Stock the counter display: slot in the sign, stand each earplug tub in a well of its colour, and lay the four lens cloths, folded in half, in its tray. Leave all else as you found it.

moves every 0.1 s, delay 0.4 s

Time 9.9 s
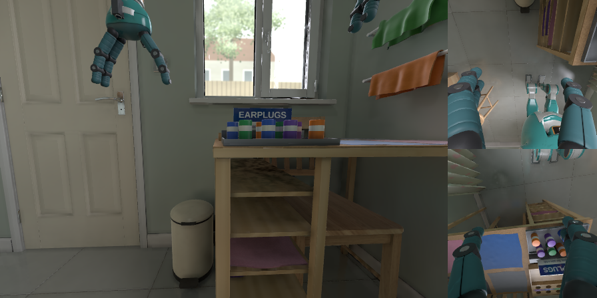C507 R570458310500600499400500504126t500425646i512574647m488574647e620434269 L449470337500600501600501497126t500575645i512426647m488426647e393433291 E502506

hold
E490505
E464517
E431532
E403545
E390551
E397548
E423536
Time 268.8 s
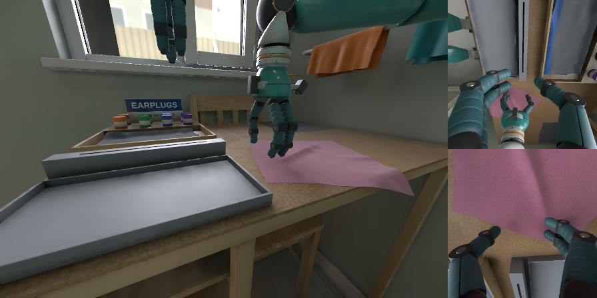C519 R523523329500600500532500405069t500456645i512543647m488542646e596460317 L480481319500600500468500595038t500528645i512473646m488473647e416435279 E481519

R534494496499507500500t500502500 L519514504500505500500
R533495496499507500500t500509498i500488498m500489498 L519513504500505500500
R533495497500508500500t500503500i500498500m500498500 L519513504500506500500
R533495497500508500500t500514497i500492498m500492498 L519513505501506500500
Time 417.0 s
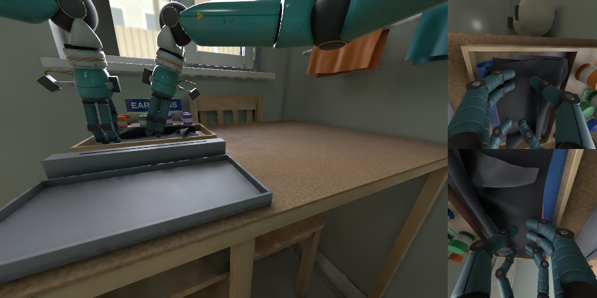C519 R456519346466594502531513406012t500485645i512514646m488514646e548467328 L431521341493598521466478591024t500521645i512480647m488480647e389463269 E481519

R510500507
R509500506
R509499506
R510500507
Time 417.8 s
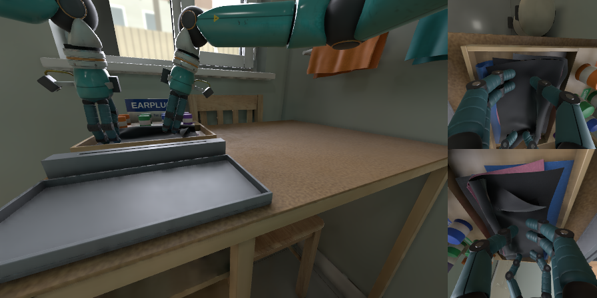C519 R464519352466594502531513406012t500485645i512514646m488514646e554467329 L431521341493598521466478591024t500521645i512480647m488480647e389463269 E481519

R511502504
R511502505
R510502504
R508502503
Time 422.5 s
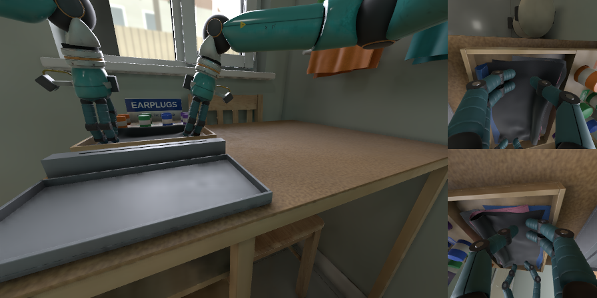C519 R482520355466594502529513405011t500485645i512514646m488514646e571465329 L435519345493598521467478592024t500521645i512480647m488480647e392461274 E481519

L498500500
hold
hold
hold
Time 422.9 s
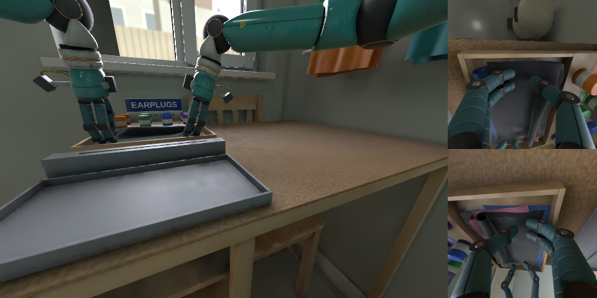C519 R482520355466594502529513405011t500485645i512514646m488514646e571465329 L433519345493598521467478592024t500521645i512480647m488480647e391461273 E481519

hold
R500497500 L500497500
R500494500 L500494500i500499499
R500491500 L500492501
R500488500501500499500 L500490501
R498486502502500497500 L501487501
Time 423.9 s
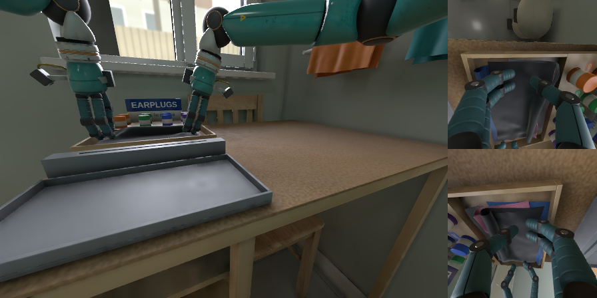C519 R482516355467594503529513405011t500485645i512514646m488514646e571463329 L433516346493598521467478592024t500521645i512480646m488480647e391459273 E481519

R494488507504500493500 L503487502
R495490506503500494500 L502490502
R496491505503500496500 L502491502
R497493504502500497500 L502493502
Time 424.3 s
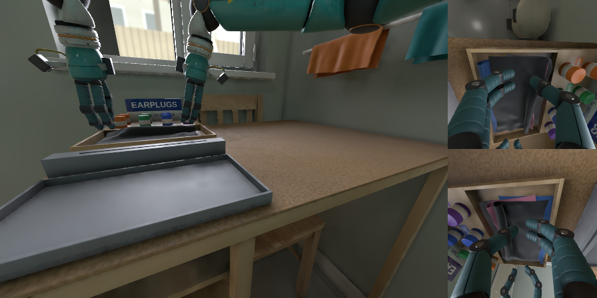C519 R480510358475597507530514406011t500485645i512514646m488514646e564458330 L434509347493598521467478592024t500521645i512480647m488480647e393456274 E481519

R498496503501500497500 L501495501
hold
R499499500501500500500
hold
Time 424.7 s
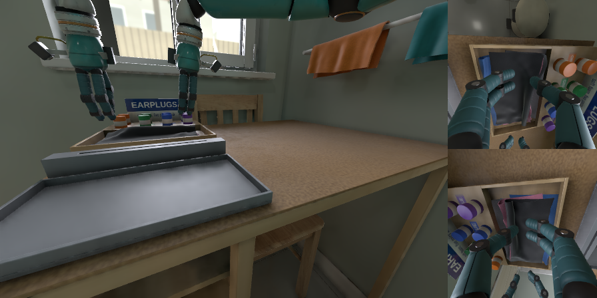C519 R478505361484598512531516406011t500485645i512514646m488514646e557454330 L435504348493598521467478592024t500521645i512480647m488480647e394454275 E481519

hold
R501501500t500504500i500496500m500497500 L503501501t500496500i500505500m500505500
R501502500i500495500m500496500 L506502502i500506500
R501502500501500500500t500504500i500495500m500496500 L509502502501500500500t500496501i500506500m500506500
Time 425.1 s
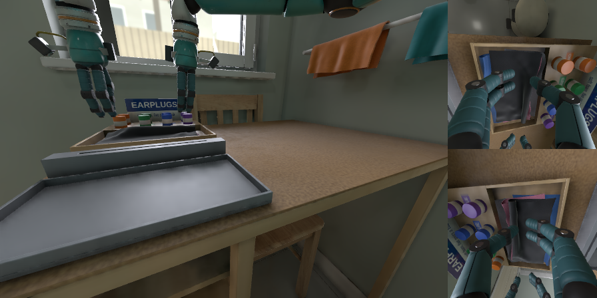C519 R477504361486598513532517407011t500485645i512514646m488514646e555453330 L435503348493598521467478592024t500521645i512480647m488480647e394453275 E481519

R501503499t500504500i500495500m500496500 L511503502t500496501i500506500m500506500
R501504499502500500500t500504500i500495500m500496500 L514504503501500499500t500495500i500506500m500506500
R501504499t500504500i500496500m500496500 L515504503t500494500i500506500m500506500
R502504499502501500500t500501500i500499500m500499500 L516504503501500499500t500494500i500506500m500506500
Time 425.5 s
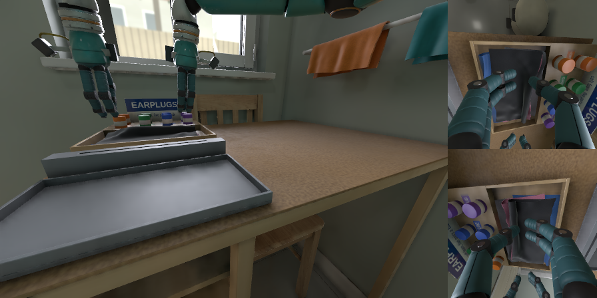C519 R478504361486598513532517407006t500488645i512511647m488512646e556453330 L436504348493598521467478592018t500519645i512483647m488483647e395454276 E481519

R502504499t500504499i500497499m500497499 L516505504501500499500t500494500i500506500m500506500
R501504499502500501500t500507497i500494498m500494498 L516505504501500498500t500494499
R500504499t500510495i500492496m500492497 L516505503t500496498i500504498m500504498
R501504499502500500500t500506497i500494497m500495498 L515505503501500499500t500493497i500506497m500506497
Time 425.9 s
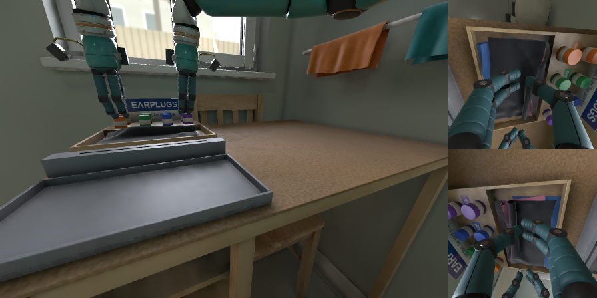C519 R478505361486598515532519407000t500492645i512506647m488508646e557454330 L441505349494597522467477592008t500514646i512489647m488489647e398454278 E481519

R501505500t500501500i500499500m500500501 L514506503501500499500t500490495i500509496m500509496
R501509500501500500500i500499500m500501500 L510509502t500493497i500506498m500506498
R501513500m500499500 L507511502t500499500i500501500m500501500
R500513500 L503511502
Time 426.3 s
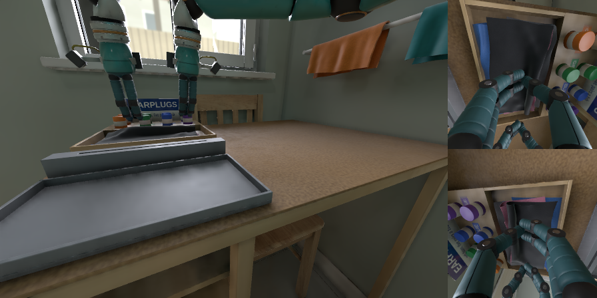C519 R478507360485597518531522407000t500495644i512503646m488504646e558455330 L448507350496597523467477591000t500507646i512495647m488495647e402456281 E481519

R500510500 L500509501
R500508500 L500508501
R500506501 L500506501
L500503500
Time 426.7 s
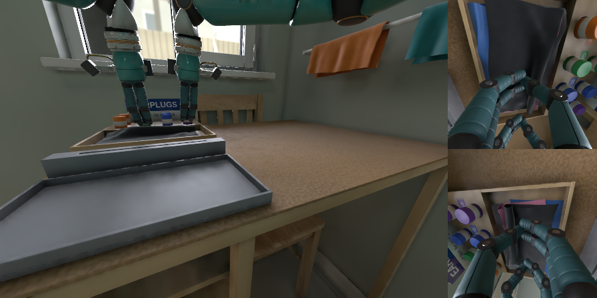C519 R479511360486597520531524408000t500495645i512504646m488505646e559456330 L454511352497597524466476591000t500505645i512497646m488497646e404458282 E481519

hold
hold
hold
hold
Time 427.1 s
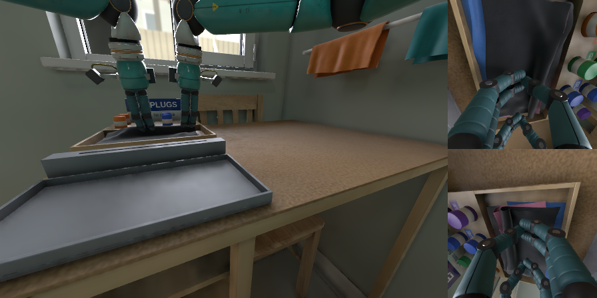C519 R479515361486597520531524408000t500495645i512504646m488504646e559458330 L454514352497597524466476591000t500506645i512497646m488497646e405460283 E481519

R499500501 L500500502
R498500503 L499500503
R498500504 L499500504
R498500505 L498500505
R498500506 L498501507
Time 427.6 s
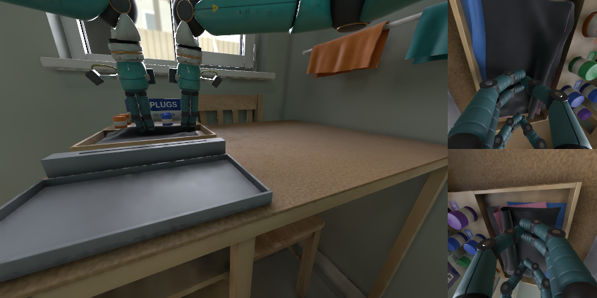C519 R479515361486597520531524408000t500495645i512504646m488504646e559458330 L454515352497597524466476591000t500506645i512497646m488497646e404460283 E481519

R497500507 L497501508
R497500508 L497501508
R497500508 L497500507
R497500507t500502499 L497500507
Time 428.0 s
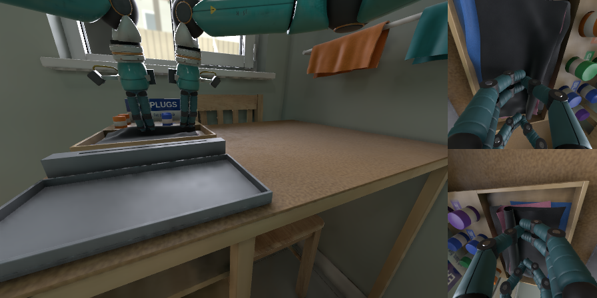C519 R478515363486597520531524408000t500495645i512504646m488504646e558459330 L454515354497597524466476591000t500506645i512497646m488497646e405460283 E481519

R497501507 L497501508
R498501508 L497501508
R498501508 L497501507t500497499i500502499m500502499
R497501507 L497501507t500494497i500505498m500505498
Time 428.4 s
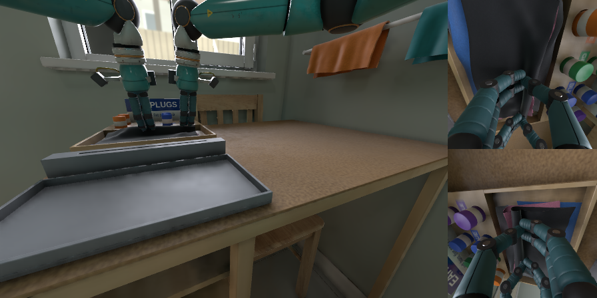C519 R477515366486597520531524408000t500495645i512504646m488504646e556459330 L452515358497597524466476591000t500506645i512497646m488497646e407461284 E481519

R497501507t500504499i500496499m500498499 L497502507t500490495i500508496m500508496
R497502508t500507496i500493497m500495497 L498502507
R497503507t500509495i500492496m500493496 L498503507
R498504505i500492496m500493497 L498503505i500507497m500507497
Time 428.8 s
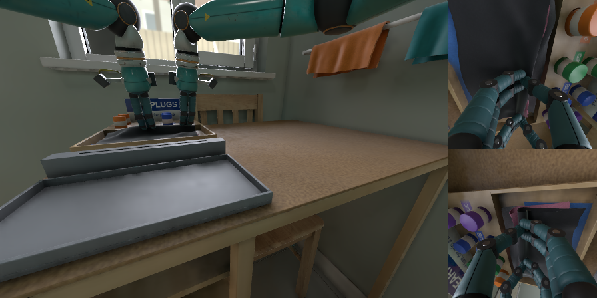C519 R476516370485597520531524408000t500495645i512504646m488504646e553459330 L451515361497597524466477591000t500506645i512497646m488497646e409461285 E481519

R499505504 L499504504
R499505503 L499505503
R499505502 L500505501
L500503500
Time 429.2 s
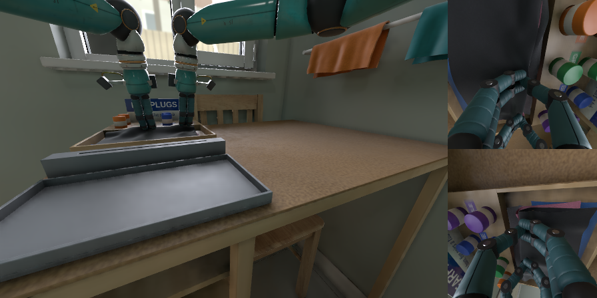C519 R474517373485597520531524408000t500496644i512502646m488503645e550460330 L450516364497597524466477591000t500504644i512498646m488498646e411462286 E481519

R500502500 L500502500
hold
R500501500
hold
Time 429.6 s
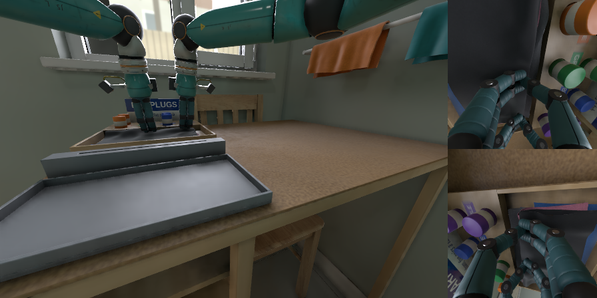C519 R474519374486597520531524408000t500496644i512502646m488503645e549461330 L450518365497597524466477591000t500504644i512498646m488498646e412463287 E481519

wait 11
R500500501 L500500501
R500500502 L499500501
R499500502 L499500502
R499499502 L499499502
R499497502 L500497502
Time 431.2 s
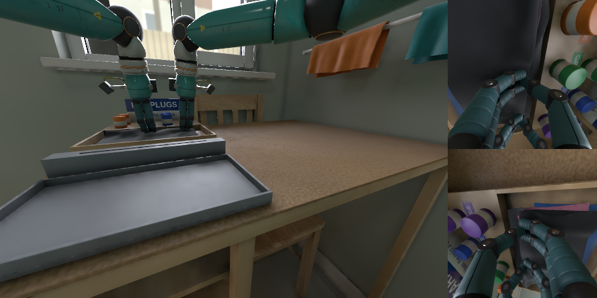C519 R474519374485597520531524408000t500496644i512502646m488503645e549462330 L450519365497597524466476591000t500504644i512498646m488498646e412463287 E481519

R500495501 L500496501
R500494500 L500496500
R500494500 L499495499
R500495500 L499495500
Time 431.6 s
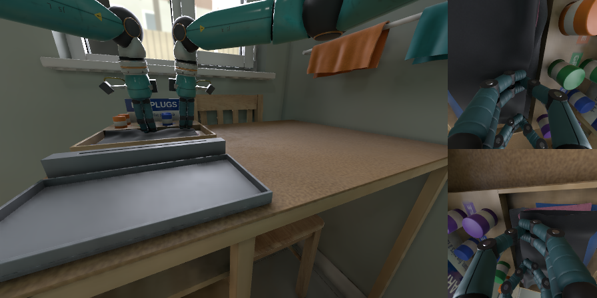C519 R474519375486597520531524408000t500496644i512502646m488503645e549462330 L450519366497597524466476591000t500504644i512498646m488498646e412463287 E481519

R500495500 L500496500
R500495499 L500496500
R500495499t500502499i500498499m500499499 L500496500
Rt500501500i500499500m500500501
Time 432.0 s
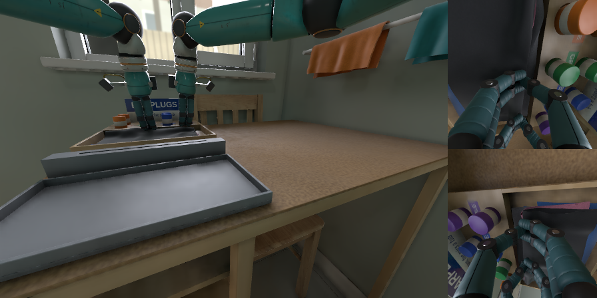C519 R474517375485597520531524408000t500496644i512502646m488503645e549461330 L449517366497597524466476591000t500504644i512498646m488498646e412462287 E481519

Rm500499500
Rt500501500m500499500 L500500500
Ri500499499m500499499
R500500500
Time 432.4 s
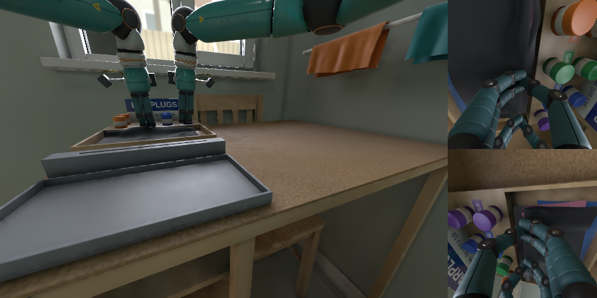C519 R474514375485597520531524408000t500496644i512502646m488503646e549459330 L449515366497597524466476591000t500504644i512498646m488498646e412461287 E481519

hold
R501498499t500502499i500498499 L500498499
R501496498 L499496498t500494497i500504498m500504498
R502494496 L499494496t500499500i500501500m500500499
R502493495 L499493494i500500499m500500499
R503491494 L498491492t500500499i500500499m500501500
R504490493499500499500 L497490491t500499499i500501499m500501500
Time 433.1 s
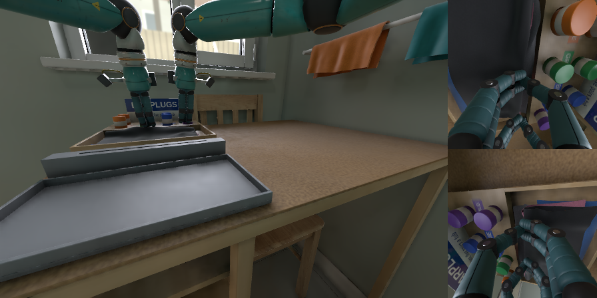C519 R474514375486597520531524408000t500495645i512504646m488504646e549459330 L449514366497597524466476591000t500504644i512498646m488498646e412461287 E481519

R504490492 L497490490498500500500
R503492492498500498500 L495492490497500500500t500498500i500502500m500502500
R503493493497500496500 L494493490496500500500
R502493493497500496500 L494493490496500500500m500502499
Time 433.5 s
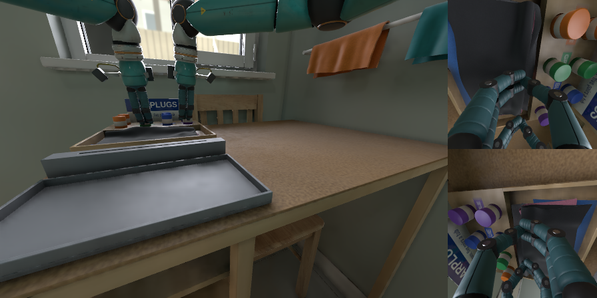C519 R475511372485597520531524408000t500495645i512504646m488504646e551458330 L449511363497597524466476591000t500505645i512497646m488496646e410459285 E481519

R502494493498500497500 L494493489496500501500t500499499i500501499m500501499
R502494493498500497500 L495494490496500501500
R502495494498500497500 L495494492497500500500
R502496495498500497500 L496495493497500500500t500497499i500502499m500502499
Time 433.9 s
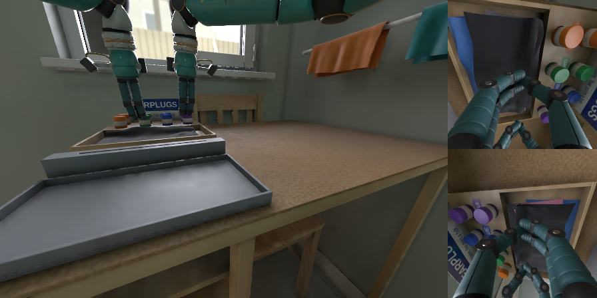C519 R476507369489598517532520407000t500495645i512504646m488504646e551455330 L446507359496598520466480592000t500505645i512497646m488497647e407457284 E481519

R501497496 L497496494
R501497497499499499500 L498497496499500500500
L498499498499500500500
L499500499
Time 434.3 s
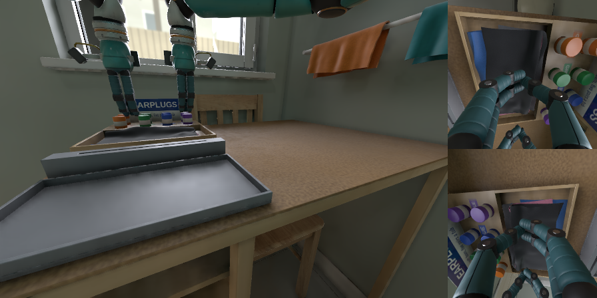C519 R477504366493599514532516407000t500495645i512504646m488504646e549453329 L444505354496599515467484593000t500505645i512497646m488497646e405455283 E481519

hold
hold
hold
hold
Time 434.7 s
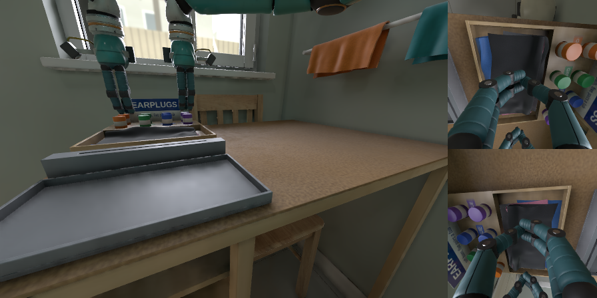C519 R478503364495599513534514407000t500495645i512504646m488504646e549452329 L443503352495599513467486593000t500505645i512497646m488497646e404454282 E481519

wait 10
R501498499 L500498499i500502500
R502495498t500490504i500510504m500510504 L500495497t500510504i500490504m500490504
R502492497t500460508i500533507m500529506 L500491496t500540508i500471507m500465507
R503490495501500500500t500440503i500564501m500553504 L500490495501500500500t500558504i500436501m500437502
R504488494t500446497i500552499m500557498 L500488494t500552497i500448499m500450499e495491495
R504486494501501500500t500466493i500538493m500542494 L500487493501500501500t500533493i500459493m500462493e495488494
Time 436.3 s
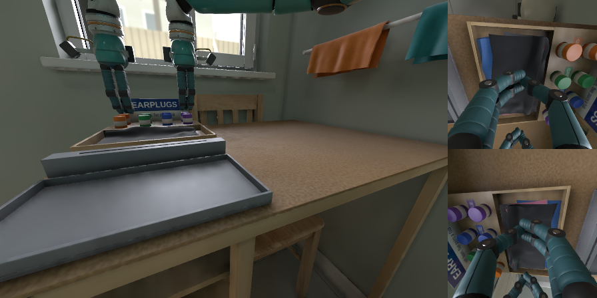C519 R473505361495599513535514407000t500495645i512504646m488504646e545454327 L438505348495599513465486593000t500505645i512496646m488497646e400456277 E481519

R504486494t500483495 L499486492t500519494e495491495
R504486494501500501500 L499487492
R505487493t500497499 L499487491501500500500i500497499
R507487493501500500500 L500487490t500501500
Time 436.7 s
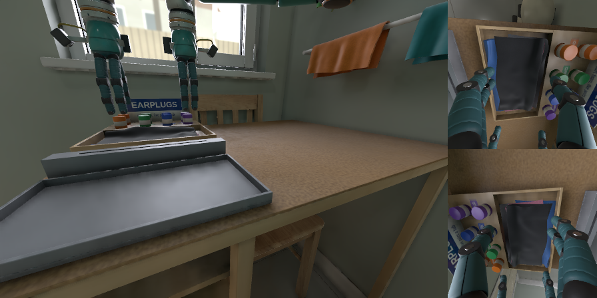C519 R475500359495599514535515407108t500435649i512562651m488560651e547452327 L438500346495599514465485592106t500563650i512440651m488440651e399453276 E481519

R507489491501500500500i500501500 L499489489501500500500t500499500
R508490491501500501500e512490498 L499490488501500501500
R509492491501500501500t500501500e513491498 L498492487501500501500
R509493490502500500500e511496499 L499493486501500501500
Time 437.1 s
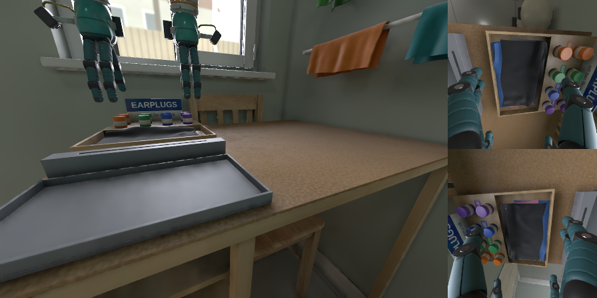C519 R477494356494599515534516408126t500424646i512573647m488573647e550449327 L438494342494599516465483592126t500576645i512426647m488427647e396450274 E481519

R509494489502500500500e512498499 L498494485502500501500
R510496490502500501500e515496498 L498496485
R511496490e515497498 L498497485501500500500
R511496490501500500500 L498496485502500500500
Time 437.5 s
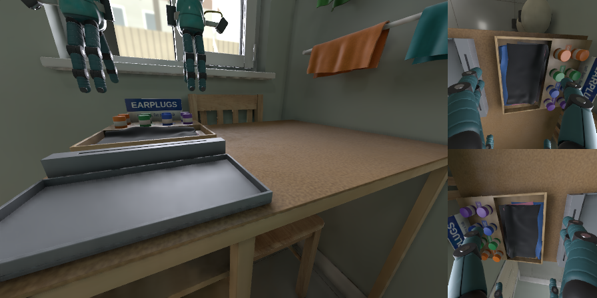C519 R485488355493598518532519407126t500425646i512574647m488573647e559443328 L442488340493598518467481592126t500575645i512426647m488426647e396446275 E481519

R511496490502500500500 L498497484502500501500
R510496489502500501500 L498497484501500501500
R510496489502500501500 L498496485501500501500
R511497490 L498497485502500501500
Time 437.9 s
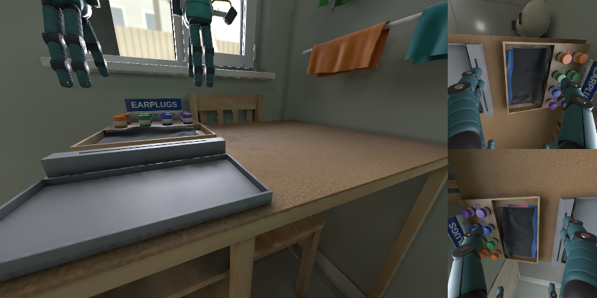C519 R490486350492598520532522408126t500425646i512574647m488573647e565442327 L441486334493598521467478592126t500575645i512426647m488426647e392444271 E481519

R511497490501500500500 L498497484
R510497489502500501500 L498497484501500500500
R510496489502500501500 L498497485502500500500
R511496490502500500500 L498497485502500501500
